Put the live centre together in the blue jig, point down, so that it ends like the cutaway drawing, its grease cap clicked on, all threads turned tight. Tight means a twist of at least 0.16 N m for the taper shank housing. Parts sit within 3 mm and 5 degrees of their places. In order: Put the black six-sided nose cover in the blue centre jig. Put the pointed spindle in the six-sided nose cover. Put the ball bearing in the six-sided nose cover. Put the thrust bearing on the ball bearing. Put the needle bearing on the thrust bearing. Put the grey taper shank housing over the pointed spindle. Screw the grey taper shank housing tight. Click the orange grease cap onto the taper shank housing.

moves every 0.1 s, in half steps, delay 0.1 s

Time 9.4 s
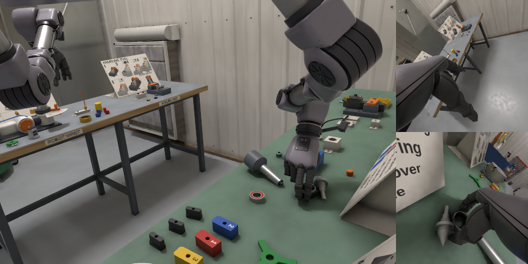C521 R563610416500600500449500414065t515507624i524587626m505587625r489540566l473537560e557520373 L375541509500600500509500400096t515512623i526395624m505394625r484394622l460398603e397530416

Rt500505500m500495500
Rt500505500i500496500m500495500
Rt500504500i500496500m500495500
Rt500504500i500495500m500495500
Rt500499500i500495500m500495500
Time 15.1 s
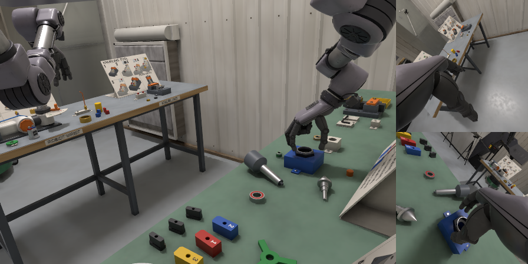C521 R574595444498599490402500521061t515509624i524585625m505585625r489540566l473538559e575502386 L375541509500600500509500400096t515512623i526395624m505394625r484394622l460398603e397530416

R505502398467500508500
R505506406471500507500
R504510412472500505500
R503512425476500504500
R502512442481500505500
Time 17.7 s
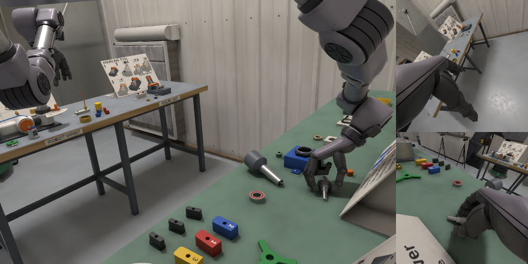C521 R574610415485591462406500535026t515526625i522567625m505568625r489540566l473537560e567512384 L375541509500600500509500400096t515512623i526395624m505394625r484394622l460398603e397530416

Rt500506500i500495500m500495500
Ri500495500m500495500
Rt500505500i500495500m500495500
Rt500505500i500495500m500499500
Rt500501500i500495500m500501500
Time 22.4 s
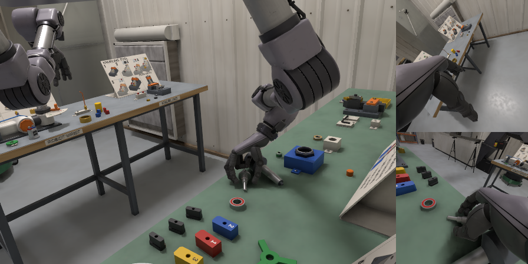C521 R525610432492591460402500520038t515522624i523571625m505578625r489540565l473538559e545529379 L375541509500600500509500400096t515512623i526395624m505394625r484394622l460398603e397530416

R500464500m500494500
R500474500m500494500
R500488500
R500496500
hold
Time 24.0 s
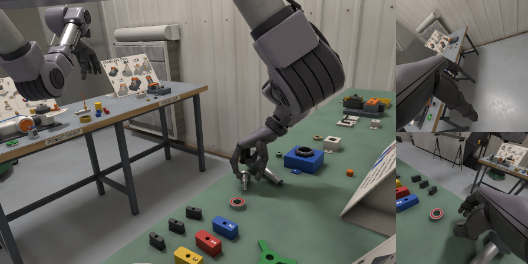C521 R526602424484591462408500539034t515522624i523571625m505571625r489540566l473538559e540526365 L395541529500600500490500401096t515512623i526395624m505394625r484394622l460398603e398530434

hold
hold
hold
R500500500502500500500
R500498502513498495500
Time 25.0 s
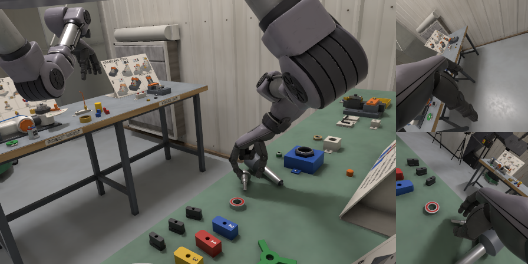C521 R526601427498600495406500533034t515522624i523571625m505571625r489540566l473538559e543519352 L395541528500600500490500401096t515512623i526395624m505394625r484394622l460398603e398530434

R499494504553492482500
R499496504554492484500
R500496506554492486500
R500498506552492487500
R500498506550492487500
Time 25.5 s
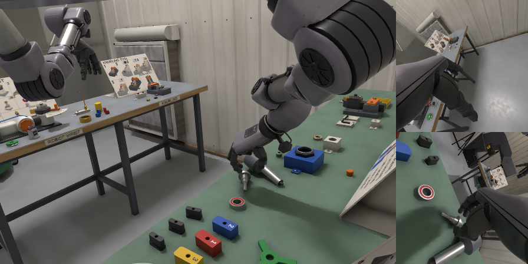C521 R527599430510591541403500525034t515522624i523571625m505571625r489540566l473538559e543511339 L395541528500600500490500401096t515512623i526395624m505394625r484394622l460398603e398530434

R499498504547492488500
R501500504539492490500
R501500504531494492500
R503500503519498495500
hold
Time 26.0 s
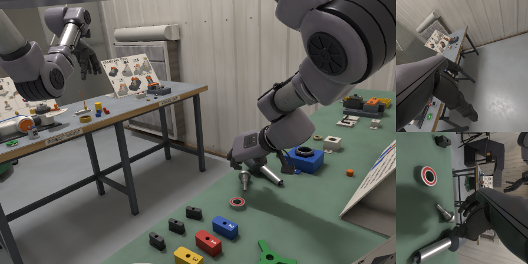C521 R527598432514573567402500521034t515522624i523571625m505571625r489540566l473538559e543508336 L395541528500600500490500401096t515512623i526395624m505394625r484394622l460398603e398530434

hold
hold
R493512498499496502500
R488524493499492502500
R485532491500490500500
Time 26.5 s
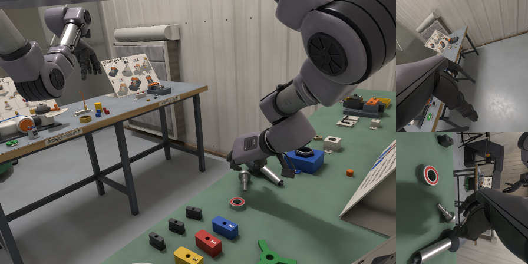C521 R526600432513572568402500519034t515522624i523571625m505571625r489540566l473538559e544508336 L395541528500600500490500401096t515512623i526395624m505394625r484394622l460398603e398530434

R487538491500490500500
R490538494
R495534497499498502500
R498528499
R500520500
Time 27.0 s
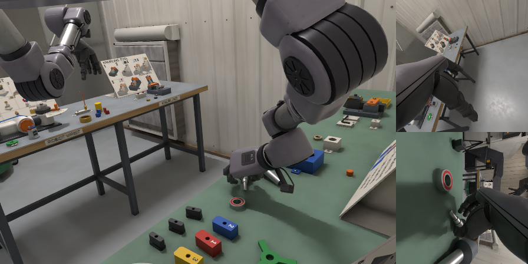C521 R524610430509572569401499513034t515522624i523571625m505571625r489540566l473538559e537516339 L395541528500600500490500401096t515512623i526395624m505394625r484394622l460398603e398530434

R500510500
Ri500501501
hold
Ri500502501
R502506500i500500501m500498500
Rt500504500i500496500m500495500
Ri500495500m500495500
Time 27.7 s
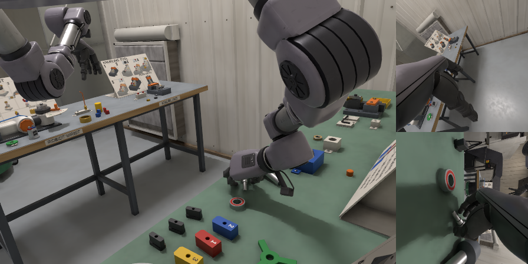C521 R523610430508572569401498513032t515523624i522569625m505569625r489540566l473538559e537516340 L395541528500600500490500401096t515512623i526395624m505394625r484394622l460398603e398530434

Rt500504500i499495500m500495500
Rt500503500i499495500m500495500
Rt500503501i499494500m500495500
Rt500503501i499493500m500495500
Rt500504500i499492499m500495500
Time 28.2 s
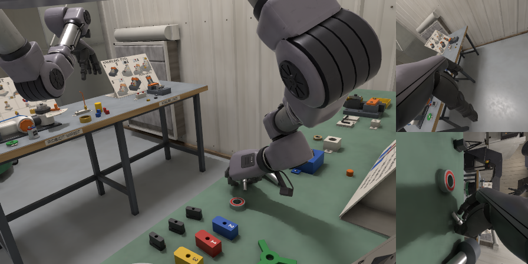C521 R523610430507572569401498513021t515528625i522566626m505561625r489540566l473538559e537516340 L395541528500600500490500401096t515512623i526395624m505394625r484394622l460398603e398530434

Rt500506500i499491499m500495500
Rt500501500i499491499m500495500
Ri499493499m500500499
Ri499492499m500500499
Ri499492499
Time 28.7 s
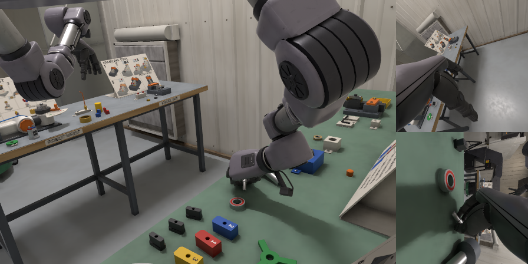C521 R523610430508572569401498513014t515529625i521557626m505559625r489540566l473538559e537516340 L395541528500600500490500401096t515512623i526395624m505394625r484394622l460398603e398530434

Ri500495500
Rt501517495i499493497m500493497r500500499l500500499
Rt503531488i499486493m500487494r500500497l500500497
R506502499t505539482i498480490m500483491
R506484499t505536483r500500497l500500498
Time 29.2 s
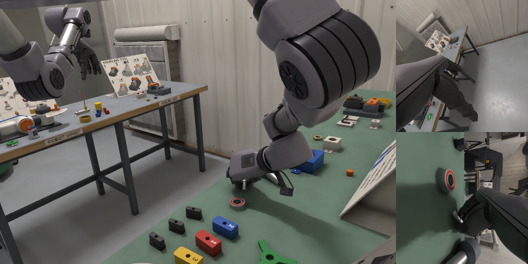C521 R523610430508572569401498513009t515533624i521556626m505558625r489540563l473538557e537516340 L395541529500600500490500401096t515512623i526395624m505394625r484394622l460398603e398530434

R506462500499502496500m500482490r500500497l500500498
R507458502503496489500t504529488i499483493m500486493l500500498
R507468504507486480500t503526490i499485493m500487494r500500497l500500498
R507478504508480475500t504529488i499483493m500486493l500501498
R510478506509480471500t505533485i498481491m500484491r500501497l500501498
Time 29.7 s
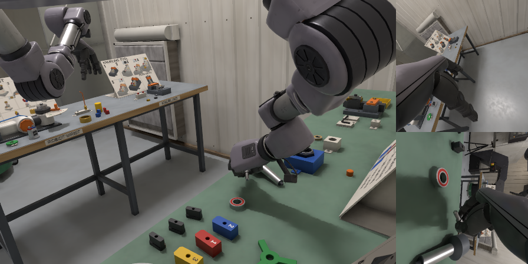C521 R525603431511570571401508507009t515533624i521556626m505557625r489540559l473538554e540511337 L395541528500600500490500401096t515512623i526395624m505394625r484394622l460398603e398530434

R514480505511480470500t505536482i498480490m500482490l500501498
R514482505511480470500r500501498l500501498
R516480506512482468500m500483491r500501499
R514480507512484468500t505535483r500501499l500501499
R516482506512484468500
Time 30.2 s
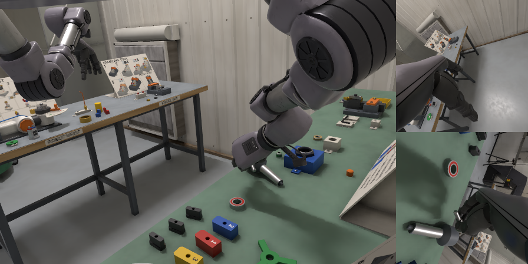C521 R529597433515559579407535492008t515533624i521556625m505557625r488542556l472539551e540509334 L395541528500600500490500401096t515512623i526395624m505394625r484394622l460398603e398530434

R518482508512486468500
R518482508514488467500
R517482508514488465500
R518484508514490465500
R518484508514492465500
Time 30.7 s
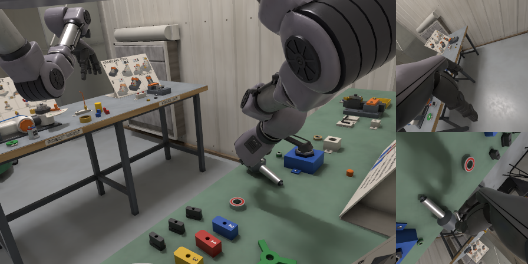C521 R534592435521543588425564487008t515533624i521556625m505557625r488542556l472540551e534509330 L395541528500600500490500401096t515512623i526395624m505394625r484394622l460398603e398530434

R520484507514492465500
R519484510514492465500
R521486509512494466500
R521488509511494464500
R521492509510492465500
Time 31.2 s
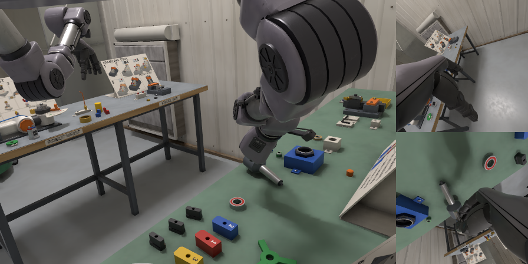C521 R540587438525525594449586490008t515533624i521556625m505557625r488542556l472540551e527512327 L395541528500600500490500401096t515512623i526395624m505394625r484394622l460398603e398530434

R523492509510490465500
R523492511508488465500
R521496509505486464500
R519496510504486466500
R518496508504484466500
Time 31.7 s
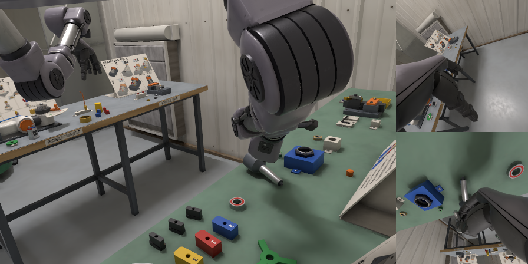C521 R545585440520514597477597491008t515533624i521556625m505557625r488542556l472540551e523514328 L395541528500600500490500401096t515512623i526395624m505394625r484394622l460398603e398530434

R522498507502482467500
R522498507500482467500
R521498509498482468500
R519498510496482468500
R519498510496482468500
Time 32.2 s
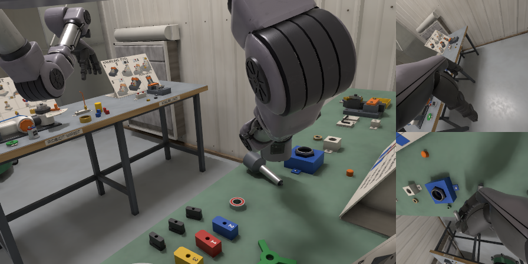C521 R550584442505510599512599489008t515533624i521556625m505557625r488542556l472540551e526515330 L395541528500600500490500401096t515512623i526395624m505394625r484394622l460398603e398530434

R520498507496482468500
R520500507494482469500
R519498510494482469500m500482490r500501500
R519498512494482469500
R521498509494482469500
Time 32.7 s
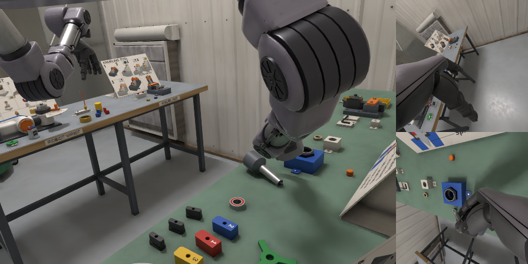C521 R555584444492516598541590488008t515533624i521556625m505557625r488543556l472540551e531515333 L395541528500600500490500401096t515512623i526395624m505394625r484394622l460398603e398530434

R521498509494480469500
R521498509492480469500
R519496510492482469500
R519496510494482469500
R519498510494482469500
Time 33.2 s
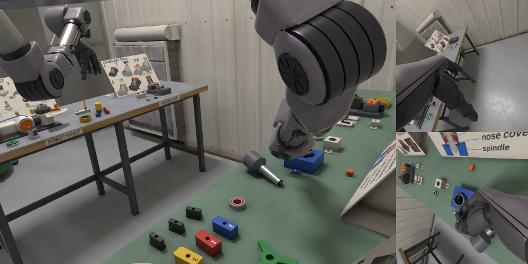C521 R559584446482525595565576492008t515533624i521556625m505557625r488543556l472540551e535514335 L395541528500600500490500401096t515512623i526395624m505394625r484394622l460398603e398530434

R521498511492482469500
R519496512492482469500
R521496509494482469500
R521496509494482467500
R519496510494480467500
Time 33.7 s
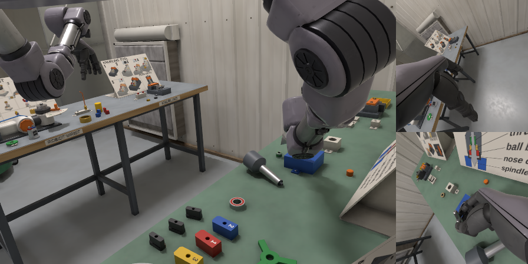C521 R565584449476539589586551501008t515533624i521556625m505557625r488543556l472540551e542512339 L395541528500600500490500401096t515512623i526395624m505394625r484394622l460398603e398530434

R518496512492480469500
R521498509492482469500
R519498510494482469500
R519498510494482469500
R519496512494480469500
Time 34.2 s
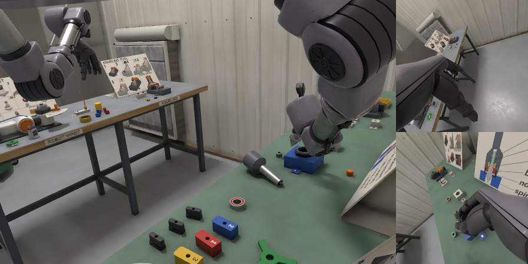C521 R569584451474552582596525514008t515533624i521556625m505557625r488543556l472540551e547511343 L395541528500600500490500401096t515512623i526395624m505394625r484394622l460398603e398530434

R519496512494480469500
R519496510493482471500
R517498508493484473500
R512498507494486477500
R510498506497490482500
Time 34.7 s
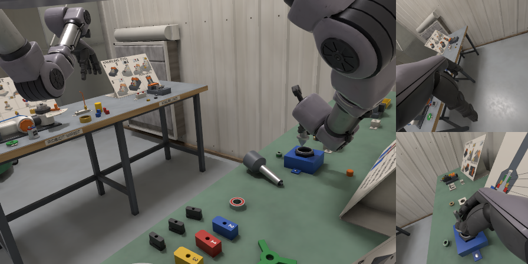C521 R574584453477563574596501529008t515533624i521556625m505557625r488543556l472540551e552509346 L395541528500600500490500401096t515512623i526395624m505394625r484394622l460398603e398530434

R507498502498494490500
R504498501
hold
hold
R500506500504500501500
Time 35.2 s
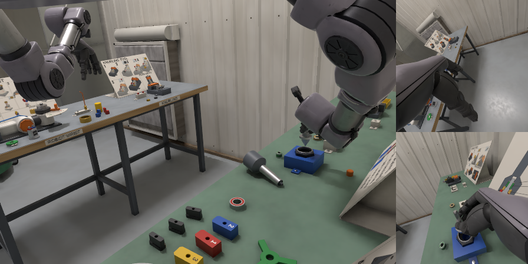C521 R575584454477565573595498532008t515533624i521556625m505557625r488543556l472540551e553508347 L395541528500600500490500401096t515512623i526395624m505394625r484394622l460398603e398530434

R500514502508500500500
R500526502
R500534500502500501500
R500536498
R502532500t506535483i498479490
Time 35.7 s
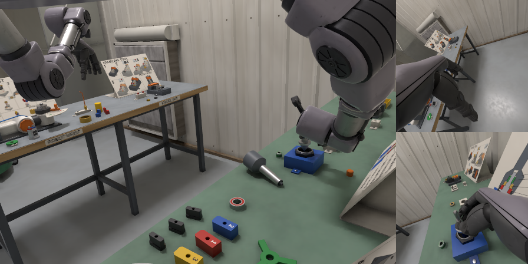C521 R575591454477561576595497531008t515533624i521556625m505557625r488543556l472540551e551512351 L395541528500600500490500401096t515512623i526395624m505394625r484394622l460398603e398530434

R500524500498500500500
R502520500
R502516500
R502514500
R500510500
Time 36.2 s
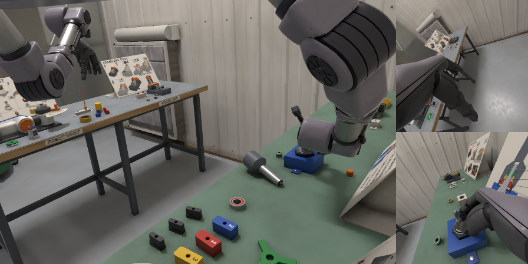C521 R575596454477562575595497531008t515533624i521556625m505557625r488543556l472540551e549515353 L395541528500600500490500401096t515512623i526395624m505394625r484394622l460398603e398530434

R500510500
hold
hold
hold
R500500500t503519494i499489496m500490496
Rt500499500i500499500m500499500
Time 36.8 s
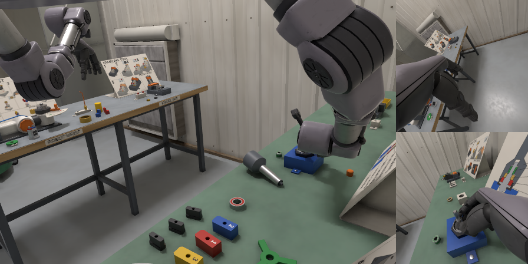C521 R575597454477562575595497531008t515533624i521556625m505557625r488543556l472540551e549516354 L395541528500600500490500401096t515512623i526395624m505394625r484394622l460398603e398530434

Ri500501500m500501500
hold
Rt500501500i500501500m500502500
Ri500501500m500502500
Rt500497499i500505499m500506500
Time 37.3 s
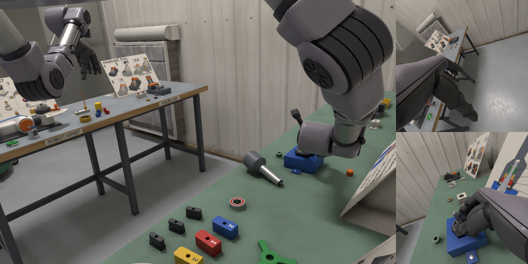C521 R575597454477562575595497531013t515530625i521558626m505558625r488543556l472540551e549516354 L395541528500600500490500401096t515512623i526395624m505394625r484394622l460398603e398530434

Rt501494499i501510500m500511501r500498504l500499504
Rt500493500i501511500m500514501r500497506
Rt500497500m500515501r500497507l500499505
Ri500503500m500516502r500499506l500499504
Rm500516503l500499504
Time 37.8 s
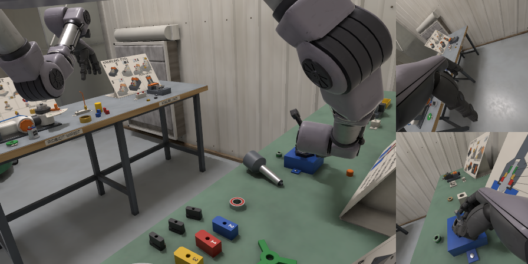C521 R574598454477562575595497531028t515524624i522569625m505564622r489540563l473539556e549516354 L394541528500600500490500401096t515512623i526395624m505394625r484394622l460398603e398530434

R507490496m500515504
R511476487m500516505
R512462476m500511503
R509452471m500495500
R507460478m500490499
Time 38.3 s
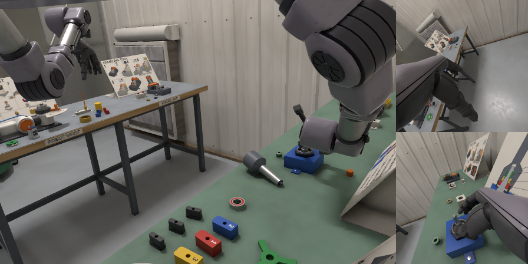C521 R576592451477562575595497531036t515524624i522570625m505581627r489540566l473538559e553509348 L395541528500600500490500401096t515512623i526395624m505394625r484394622l460398603e398530434

R503478489m500490499
hold
hold
hold
R495502495505508511500t500496501i500504500m500504500
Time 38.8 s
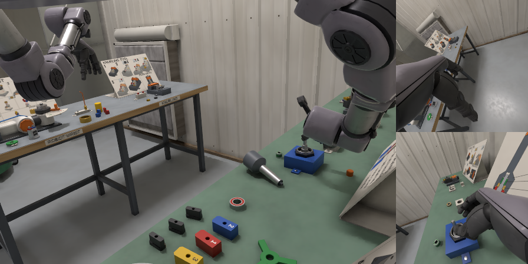C521 R577588448477562575595497531030t515524624i522570625m505570626r489540566l473538559e554507347 L395541528500600500490500401096t515512623i526395624m505394625r484394622l460398603e398530434

R487502489508518525500t500492501i501508500m500507500
R477504481509526537500t500490500i501510500m500510500
R472504478511532545500
R469504477514534548500
R469504477514534548500
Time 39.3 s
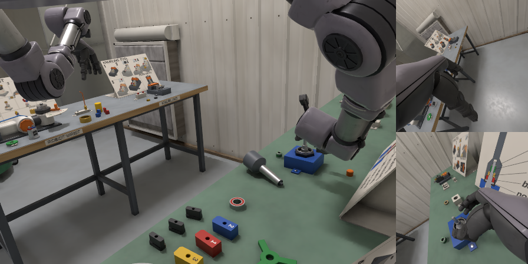C521 R573588445477551583597519515050t515515624i523579625m505580626r489540566l473538559e550508343 L395541528500600500490500401096t515512623i526395624m505394625r484394622l460398603e398530434

R471504476514534548500
R470504479514534548500
R470504481512534548500
R470502481513534550500
R470502481514534548500
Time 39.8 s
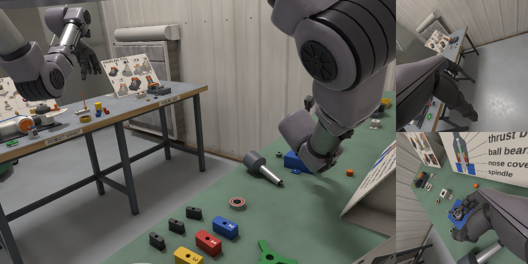C521 R564588440488530595578562490052t515514624i524580625m505581626r489540566l473538559e539511335 L395541528500600500490500401096t515512623i526395624m505394625r484394622l460398603e398530434

R470502481514534546500
R470502481514536548500
R470502481514536548500
R471502483514534546500
R471502485514534546500
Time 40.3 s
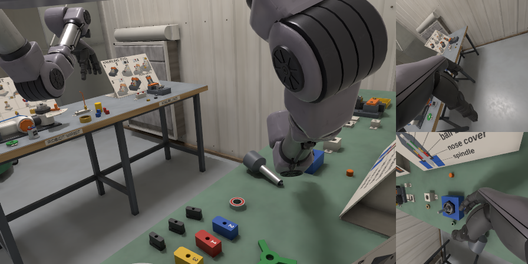C521 R558588435507517598543588481052t515514624i524580625m505581626r489540566l473538559e532512330 L395541528500600500490500401096t515512623i526395624m505394625r484394622l460398603e398530434

R473502484514536548500
R473502484514536548500
R474500486512536547500
R474498488512536547500
R472498487512536547500
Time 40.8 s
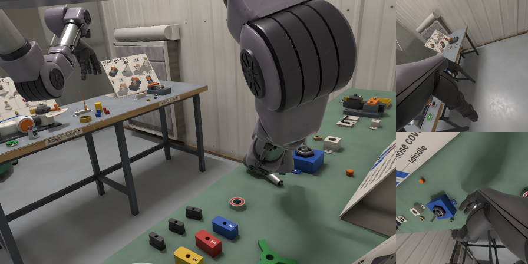C521 R551588431535514593492599488052t515514624i524580625m505581626r489540566l473538559e520513325 L395541528500600500490500401096t515512623i526395624m505394625r484394622l460398603e398530434

R476500486511536545500
R476498488509538545500
R474496488509538545500
R474496486506538548500
R473498484502536549500
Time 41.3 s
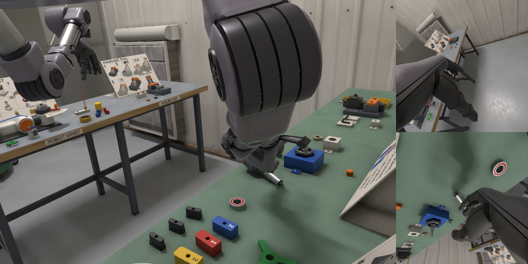C521 R546588427555523580455589505052t515514624i524580625m505581626r489540566l473538559e514512323 L395541528500600500490500401096t515512623i526395624m505394625r484394622l460398603e398530434

R474496486498534548500
R471496485494532549500
R468498481488530551500
R467500477482524550500
R465502476476520552500
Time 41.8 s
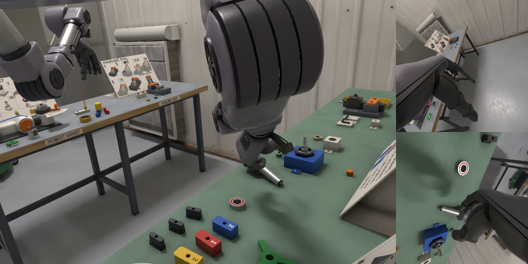C521 R538589421560555558423559523052t515514624i524580625m505581626r489540566l473538559e516508320 L395541528500600500490500401096t515512623i526395624m505394625r484394622l460398603e398530434

R465506476472518553500
R465512476470516551500
R465516476467516550500
R465520476465518548500
R467522477466520546500
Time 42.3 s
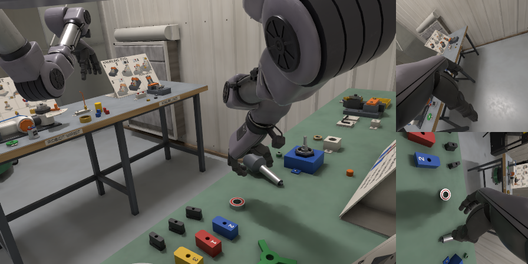C521 R527593414534589531407526526052t515514624i524580625m505581626r489540566l473538559e533505325 L395541528500600500490500401096t515512623i526395624m505394625r484394622l460398603e398530434

R470522479470524543500
R474520480473524538500
R480518485477522533500
R485514489482518525500
R492508494489512515500
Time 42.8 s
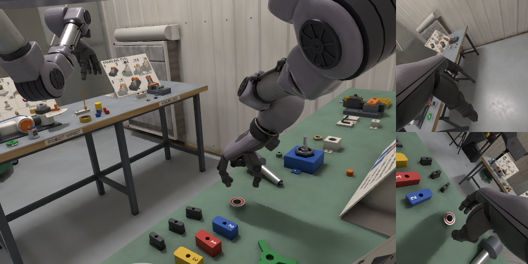C521 R518598407504600504409502542052t515514624i524580625m505581626r489540566l473538559e540506330 L395541528500600500490500401096t515512623i526395624m505394625r484394622l460398603e398530434

R497504497
R500502498
hold
hold
R496512501498500499500
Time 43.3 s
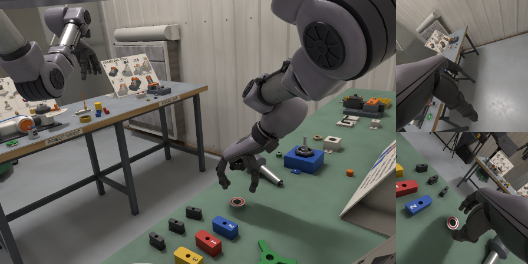C521 R517599407500600501411500545052t515514624i524580625m505581626r489540566l473538559e541506331 L395541528500600500490500401096t515512623i526395624m505394625r484394622l460398603e398530434

R492524502
R488534503498500500500
R493536504
R497534503
R498530500
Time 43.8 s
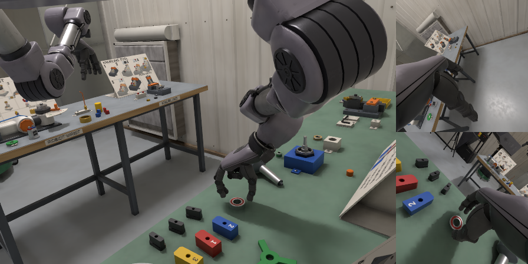C521 R515606407500600500411500545052t515514624i524580625m505581626r489540566l473538559e533512332 L395541528500600500490500401096t515512623i526395624m505394625r484394622l460398603e398530434

R500524500
R500518500
R500510500
hold
hold
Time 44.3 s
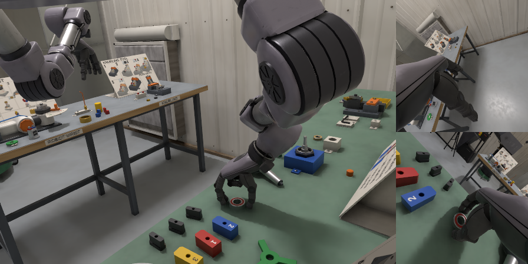C521 R515611407500600500411500545052t515514624i524580625m505581626r489540566l473538559e530516334 L395541528500600500490500401096t515512623i526395624m505394625r484394622l460398603e398530434

hold
Rt500505500i500497500m500496500
Rt500506500i500495500m500494500
Ri500495500
Rt500504500i500495500m500494500
Rt500504500i500495500m500494500
Ri500495500m500494500
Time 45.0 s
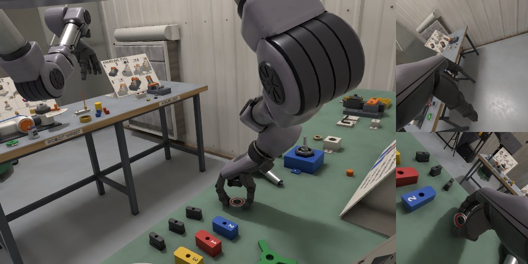C521 R515611407500600500411500545037t515520624i523573625m505572626r489540566l473538559e529516334 L395541528500600500490500401096t515512623i526395624m505394625r484394622l460398603e398530434

Rt500499500i499495500m500497500
Ri499494500m500499499
Rt501509498i500497499m500495498
Rt502525494i499492497m500489496r500501498l500500498
Rt503530491i499489496m500487495r500500497
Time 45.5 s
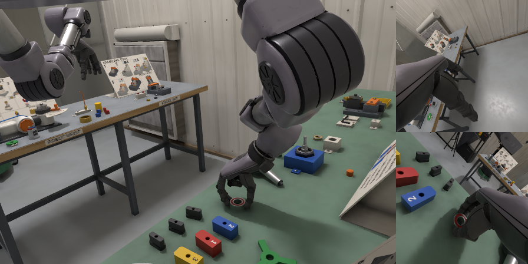C521 R515611407500600500411500545034t515520624i522569625m505569625r489540565l473538559e529516334 L395541528500600500490500401096t515512623i526395624m505394625r484394622l460398603e398530434

Rt502527492i499488497m500487495r500500497l500500497
R503486505t502527492i499487497m500486495r500500497
R509464512t502527492i499486497m500485495r500500497l500500498
R523446527500496500500t503528491i499486496r500500497l500500498
R541434547500494500500t503529491i499486496m500484494r500501497l500500498
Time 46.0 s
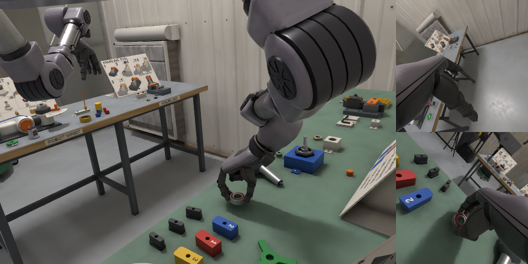C521 R516606409500600500411500545032t515522624i522570625m505569625r489540560l473538555e532514334 L395541528500600500490500401096t515512623i526395624m505394625r484394622l460398603e398530434

R551430563500494500500t503531490i499485496r500501497l500501498
R554430567500494502500t504535488i499483495m500482493l500501498
R552432567500494502500t504537486i499482494m500481492r500501498l500501498
R554434567500494500500l500501498
R555432569500494500500r500501499
